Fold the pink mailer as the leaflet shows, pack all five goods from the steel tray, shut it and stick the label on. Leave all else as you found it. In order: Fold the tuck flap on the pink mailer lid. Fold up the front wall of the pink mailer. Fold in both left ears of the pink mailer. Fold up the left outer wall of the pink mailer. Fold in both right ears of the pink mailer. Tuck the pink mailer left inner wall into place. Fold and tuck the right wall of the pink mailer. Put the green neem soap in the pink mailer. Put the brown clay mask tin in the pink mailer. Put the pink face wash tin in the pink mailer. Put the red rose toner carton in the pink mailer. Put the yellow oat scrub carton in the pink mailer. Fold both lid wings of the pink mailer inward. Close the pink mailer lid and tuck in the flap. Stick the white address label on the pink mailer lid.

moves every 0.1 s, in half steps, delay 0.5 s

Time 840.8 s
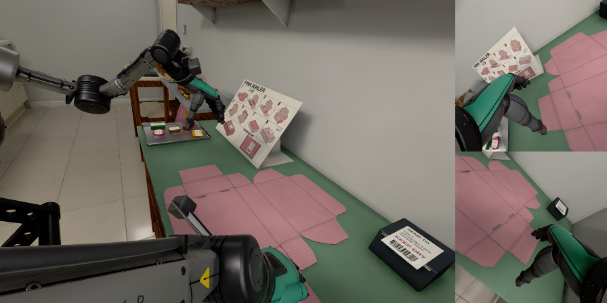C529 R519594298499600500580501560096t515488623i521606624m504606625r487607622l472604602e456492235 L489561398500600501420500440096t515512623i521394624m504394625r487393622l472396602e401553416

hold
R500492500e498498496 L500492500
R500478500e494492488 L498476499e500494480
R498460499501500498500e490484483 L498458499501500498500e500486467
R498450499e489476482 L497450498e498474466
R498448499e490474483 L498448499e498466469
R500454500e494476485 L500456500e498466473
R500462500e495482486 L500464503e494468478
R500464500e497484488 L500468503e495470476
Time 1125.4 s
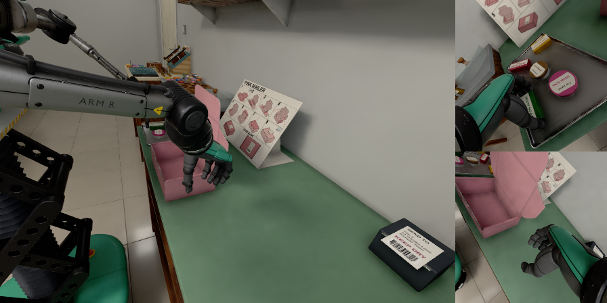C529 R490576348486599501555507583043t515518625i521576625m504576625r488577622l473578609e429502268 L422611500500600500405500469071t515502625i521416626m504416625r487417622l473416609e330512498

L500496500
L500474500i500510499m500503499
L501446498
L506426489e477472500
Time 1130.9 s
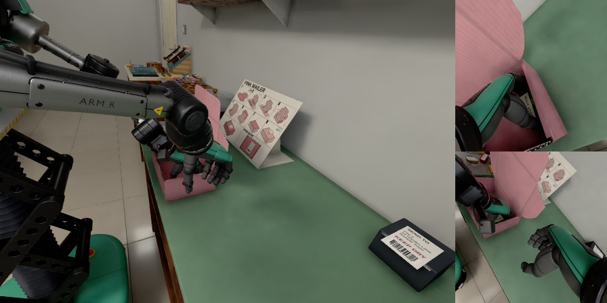C529 R490576348486599501555507583043t515518625i521576625m504576625r488577622l473578609e429502268 L477611388500600500410500456072t515502625i521415625m504415625r488415621l473416609e396541438

hold
hold
hold
hold
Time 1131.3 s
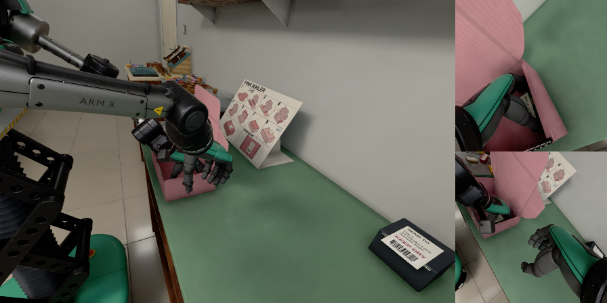C529 R490576348486599501555507583043t515518625i521576625m504576625r488577622l473578609e429502268 L477611388500600500410500456095t515510624i521401626m504400625r488400621l473403606e396541438

L499494502
L499466502
L500432500
L499410502
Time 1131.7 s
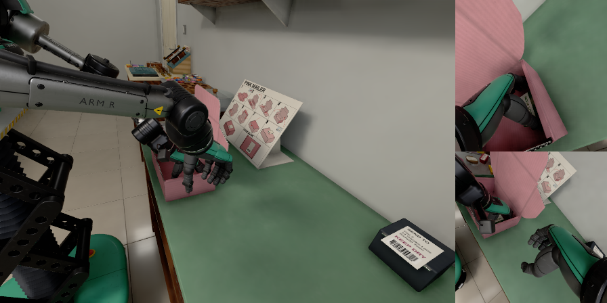C529 R490576348486599501555507583043t515518625i521576625m504576625r488577622l473578609e429502268 L477611388500600500410500456092t515507625i521399626m504400625r488399621l473402606e396541438

L492404507e509466534
L472426531e497474558
L448456556e477490580
L431480575e456500595
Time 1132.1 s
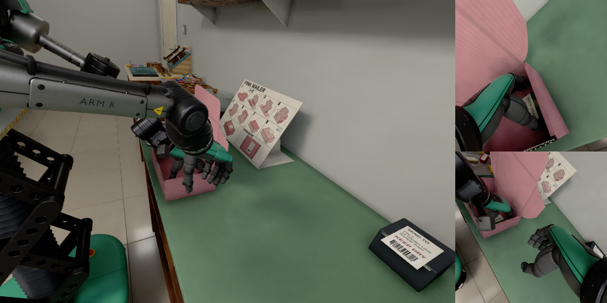C529 R490576348486599501555507583043t515518625i521576625m504576625r488577622l473578609e429502268 L477604389501600500410501456092t515507624i521399626m504400625r488399621l473402606e397539440

L424492588500502503500e443500599
L425500593500504503500e432496597
L432504594500506503500e425492593
L447504600499514502500e417482590
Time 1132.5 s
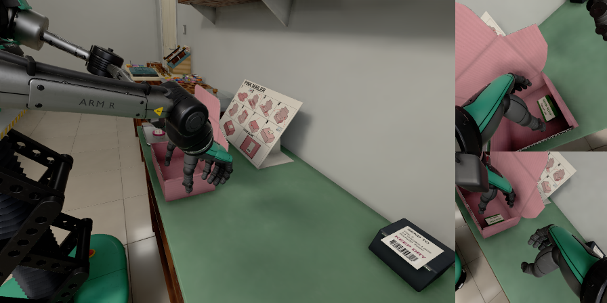C529 R490576347486599502555507583043t515518625i521576625m504576625r488577622l473578609e429502268 L473589393501600500410501455092t515507624i521399626m504400625r488398621l473402606e397535448

L463508609499522502500e408472586
L470508616500526500500e405466576
L472508617500528500500e403462565
L472508617500528500500
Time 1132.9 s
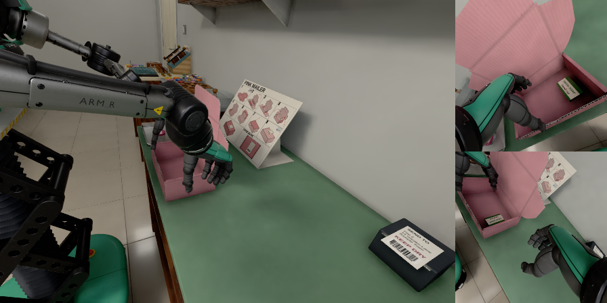C529 R490576348486599501555507583043t515518625i521576625m504576625r488577622l473578609e429502268 L458587412501600500410501457092t515507624i521399626m504400625r488398621l473402606e385534468

L476502615500528500500
L480504616500528500500
L488504616500528500500
L494506618500530500500
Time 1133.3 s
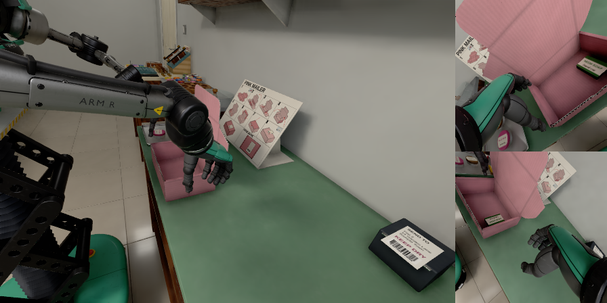C529 R490576348486599501555507583043t515518625i521576625m504576625r488577622l473578609e429502268 L449589435501600500404501473092t515507624i521399626m504400625r488398621l473402606e366529487

L501504618500532500500
L502508614501532498500
L500516603500528497500e500496500
L495536576501518498500e510508497
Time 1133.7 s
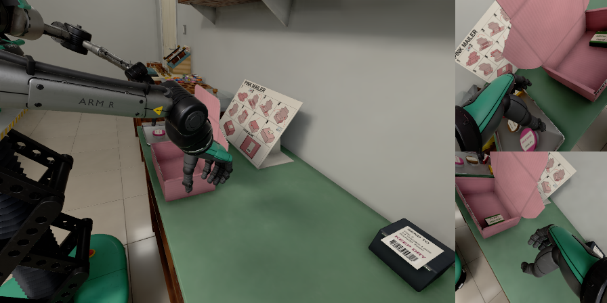C529 R490576348486599502555507583043t515518625i521576625m504576625r488577622l473578609e429502268 L444590461500600500400500495092t515507624i521399626m504400625r488398621l473402606e347521496

L494552548e514518495
L494540521500502500500
L498512506
L500500500
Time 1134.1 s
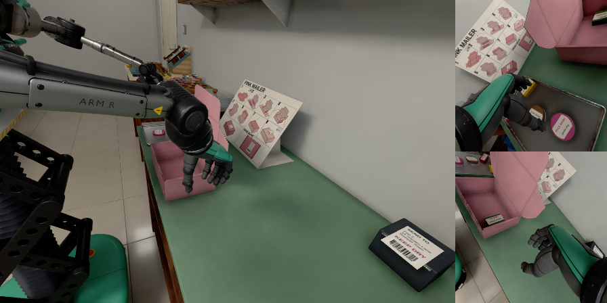C529 R490576348486599501555507583043t515518625i521576625m504576625r488577622l473578609e429502268 L444593488500600500402500520092t515507624i521399626m504400625r488398621l473402606e341516497

hold
L498502499t500497500i500502500m500504500r500503500l499503502
L500520497t500492500i500508500m500509500r500509500l499508503
L501540496t500488500i500511500m500513501r500513500l499511503
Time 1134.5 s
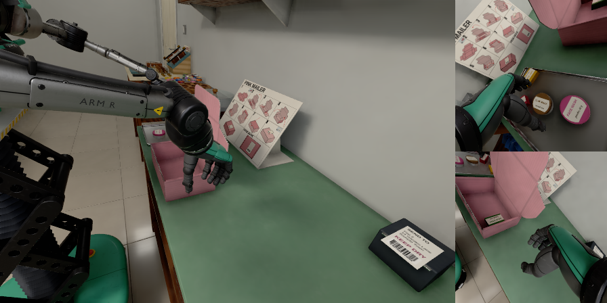C529 R490576348486599501555507583043t515518625i521576625m504576625r488577622l473578609e429502268 L443600495500600500403500524092t515507624i521399626m504400625r488398621l473402606e342519497

L501550496t500489500i500510500m500513501r500513500l500509502
L502546497t500489500i500510500m500512500r500512500l500510501
L500528497t500489500i500510500m500512500r500512500l500511500
Lt500490500i500510500m500511500r500512500l500505500
Lt500490500i500511500m500499500r500505500l500504500
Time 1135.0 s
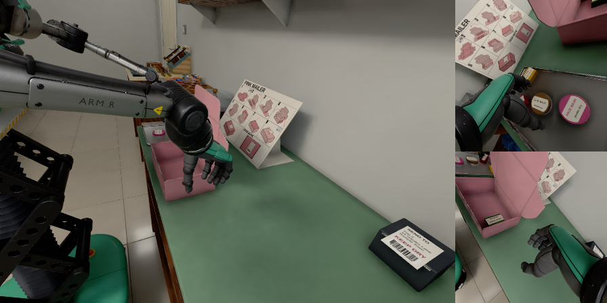C529 R490576348486599501555507583043t515518625i521576625m504576625r488577622l473578609e429502268 L443603494500600500403500524081t515502625i521405626m504406625r488404621l472408608e343520496

Lt500496500i500500499m500501499l500499500
L500502500t500489498i500502499m500503498r500499500
Lt501484498i499506499m500506499
hold
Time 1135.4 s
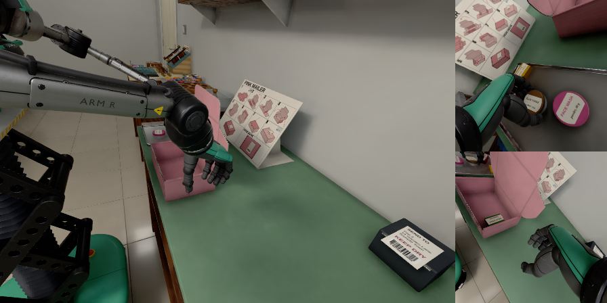C529 R490576348486599501555507583043t515518625i521576625m504576625r488577622l473578609e429502268 L443611494500600500403500524055t515489625i521418626m504420626r488420621l472422609e346524495

Lt501483498i499511499m501509499r500503500l500503500
Lr500504500l500504500
L500500500
L500496500
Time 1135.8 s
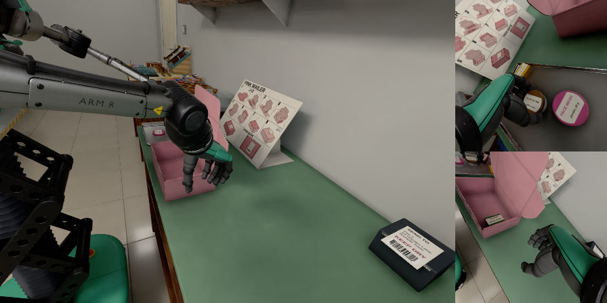C529 R490576348486599501555507583043t515518625i521576625m504576625r488577622l473578609e429502268 L443611494500600500403500524053t515487624i521419625m504420625r488423621l473422609e345524495

L500476500
L501450498
L503430490
L504424478e487464510
L507434455500494500500
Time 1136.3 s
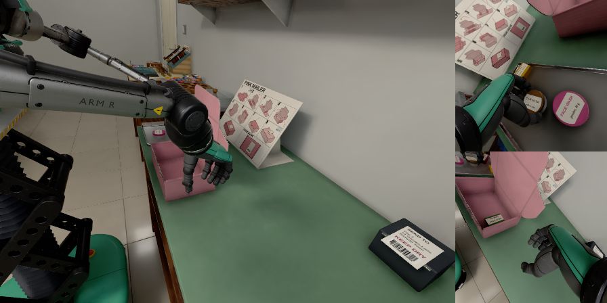C529 R490576348486599501555507583043t515518625i521576625m504576625r488577622l473578609e429502268 L443611494500600500403500524052t516487624i521419625m504421626r488427621l473425609e346524495

L508450433499488502500t500482497
L508470416499482502500
L507482405499478502500
L507488400499476502500
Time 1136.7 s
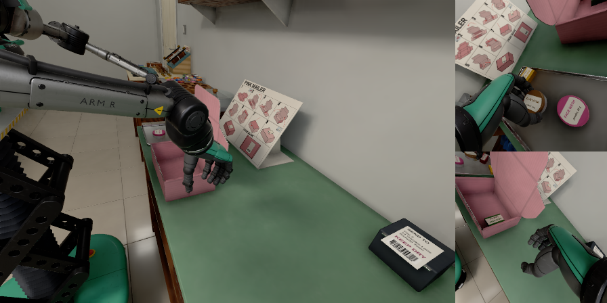C529 R490576348486599501555507583043t515518625i521576625m504576625r488577622l473578609e429502268 L444602493500600500403500524052t516487625i521420625m504421626r488427621l473425609e343520496

L507488400499474502500
L513488400500474500500
L516492402500472500500
L519494402500470500500e569526475
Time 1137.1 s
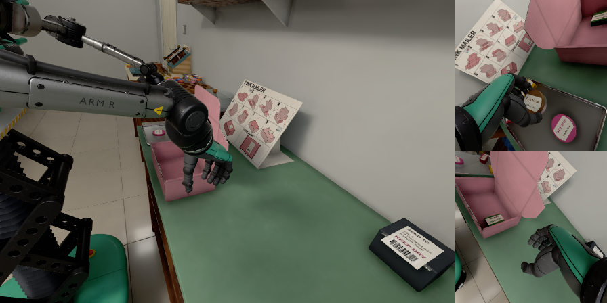C529 R490576348486599501555507583043t515518625i521576625m504576625r488577622l473578609e429502268 L445591477500600500401500513052t516487624i521420625m504421626r488427621l473425609e343516497

L522494401500470500500e580522467
L525494404500472500500
L529494404499474502500
L537494408499480502500
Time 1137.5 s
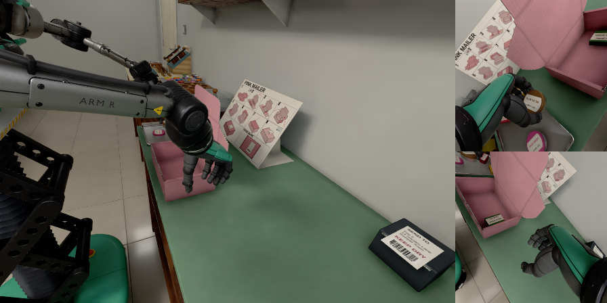C529 R490576348486599501555507583043t515518625i521576625m504576625r488577622l473578609e429502268 L447588458500600500400500496052t516487624i521420625m504421626r488427621l473425609e349519496

L543496413500484500500
L549496415500486500500e578512426
L550496417500488500500e573506423
L544502425500492500500e558508426
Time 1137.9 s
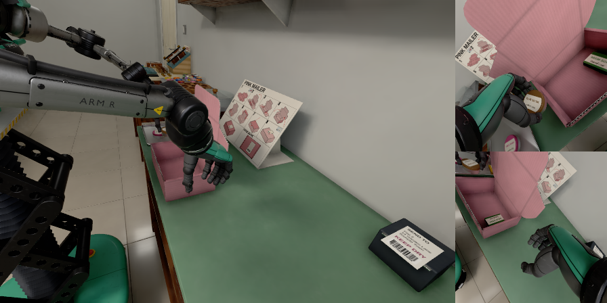C529 R490576348486599501555507583043t515518625i521576625m504576625r488577622l473578609e429502268 L453587435500600500404500472052t516487624i521420625m504421626r488427621l473425609e370527486

L535510441500494500500e543510437
L520508467501496498500
L506502489501498498500
hold
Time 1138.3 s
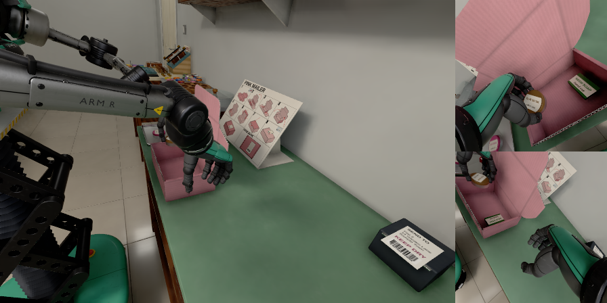C529 R490576348486599501555507583043t515518625i521576625m504576625r488577622l473578609e429502268 L462586418500600500408500461052t516487624i521420625m504421626r488427621l473425609e383530474

hold
L499530502
L500560500
L500570500
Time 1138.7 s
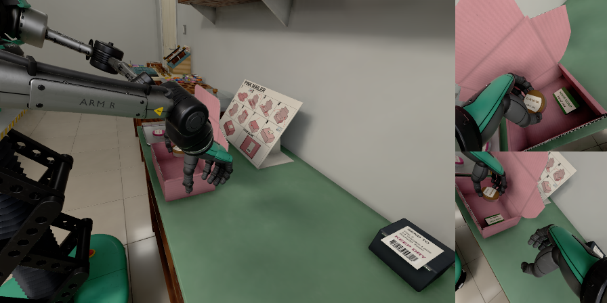C529 R490576347486599501555507583043t515518625i521576625m504576625r488577622l473578609e429502268 L469587405500600500410500456052t516487624i521420625m504421626r488427621l473425609e392531461

L499568502t499483498i500510499m500509498
L497562500e494520488
L497552500e497514488
L500538500e497512490
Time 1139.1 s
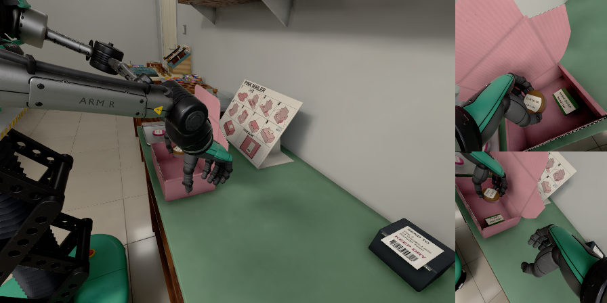C529 R490576348486599501555507583043t515518625i521576625m504576625r488577622l473578609e429502268 L469590405500600500410500456052t516487624i521420625m504421626r488427621l473425609e392532461

L500526500
hold
L497504500
Lt501481497i500508499
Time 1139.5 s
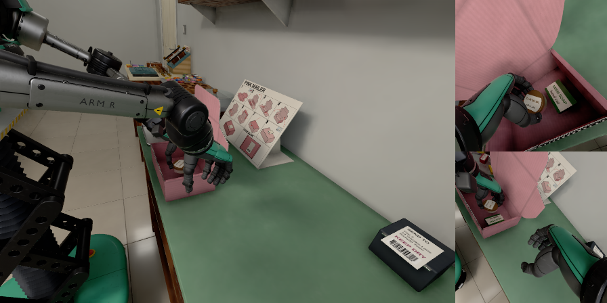C529 R490576348486599501555507583043t515518625i521576625m504576625r488577622l473578609e429502268 L469606405500600500410500456052t514487624i521420625m504421626r488427621l473425609e391539457

hold
L500500500500500500500
hold
hold
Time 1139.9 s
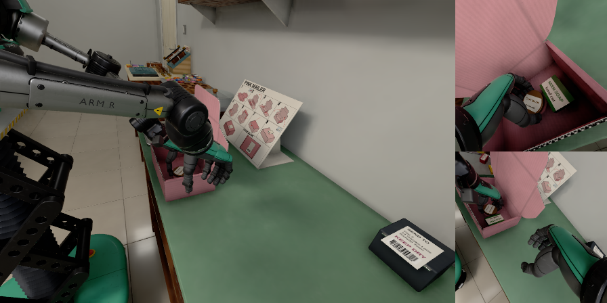C529 R490576348486599501555507583043t515518625i521576625m504576625r488577622l473578609e429502268 L469610405500600500410500456052t514487624i521420625m504421625r488427621l473425609e390540456

hold
L500500500
Lt502482497i499509499
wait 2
Lt501483498i499508499m501508498
Lt500492500i500504500m500504500
Lt499500500i501500500m500500501
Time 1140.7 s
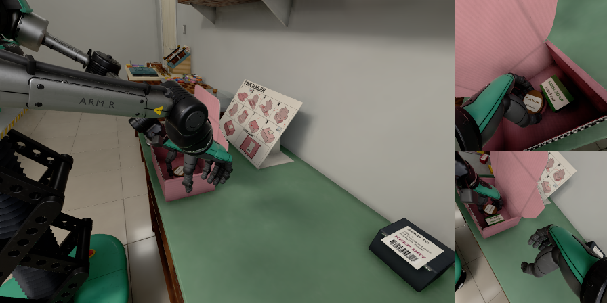C529 R490576348486599501555507583043t515518625i521576625m504576625r488577622l473578609e429502268 L469610405501600500410501456051t514487624i522420625m504421625r488427621l473425609e390540456

Lt500501500i500499500m500499500r500499500l500499500
Lt500501500i500498500m500498500r500498500l500498500
Lt500502500i500498500m500498499r500497500l500497500
Lt500503500i500496500m500496500r500496500l500496500
Lt500508500i500492500m500491500r500486500l500487500
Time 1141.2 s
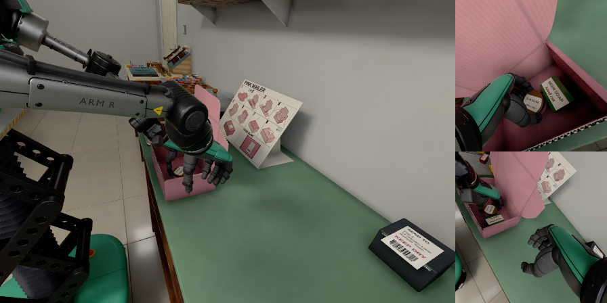C529 R490576348486599501555507583043t515518625i521576625m504576625r488577622l473578609e429502268 L469610405501600500410501456052t515488624i521420625m504421625r488427621l473425609e390540456

Lt500512500i499487500m500487500r500480500l500484498
Lt500515500i499484500m500484500r500479501l500483496
Lt500511500i499491501m501488500r500485500l500490496
Li500494500l499491496
Ll499494497
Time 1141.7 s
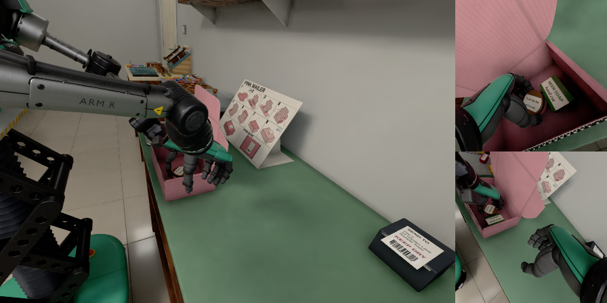C529 R490576348486599501555507583043t515518625i521576625m504576625r488577622l473578609e429502268 L469611405501600500410501456060t515491624i522416625m503417625r488424621l473421609e390540456

hold
hold
hold
hold
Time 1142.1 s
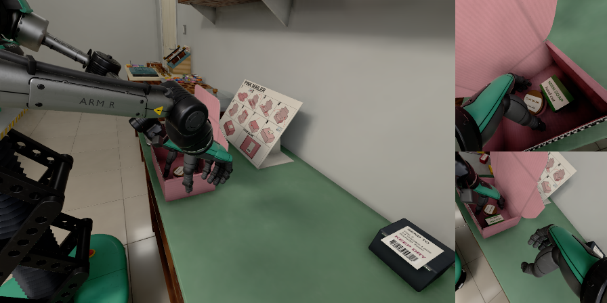C529 R490576348486599501555507583043t515518625i521576625m504576625r488577622l473578609e429502268 L469611405501600500410501456093t515508624i521399626m504399626r487399622l472402606e390540456

L500480500
L499450502
L498422503
L498404503e509462524
L486414519499498502500e499464534
L465442544500496503500e479476552
L451468571502492501500e458486566
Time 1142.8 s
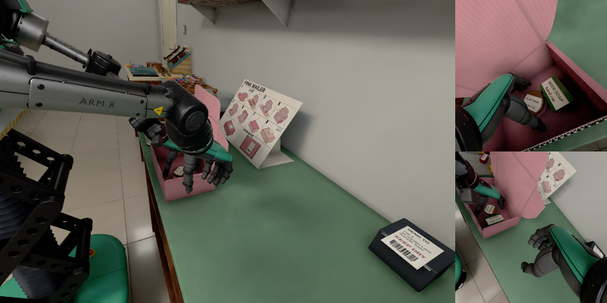C529 R490576348486599501555507583043t515518625i521576625m504576625r488577622l473578609e429502268 L469609405501600500410501456094t515508624i521398626m504399626r487399622l472401605e390540456

L447490590500490500500e443490572
L447500600499488502500e431490571
L447506603499486502500e428490566
L449508604500484500500e425488559
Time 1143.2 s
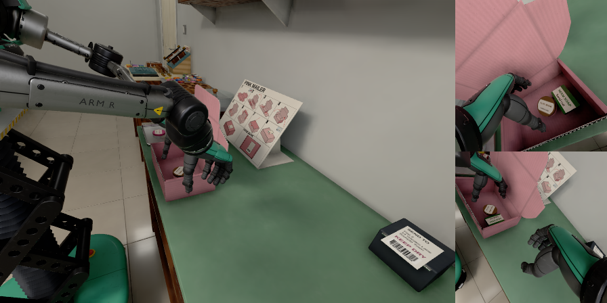C529 R490576348486599502555507583043t515518625i521576625m504576625r488577622l473578609e429502268 L467590408501600500411501455094t515508624i521398626m504399626r488398622l472401605e389532466

L449510604502484501500e423486552
L450506603500486503500e421482545
L450506603499486502500e420480540
L450508603500484500500e421478535
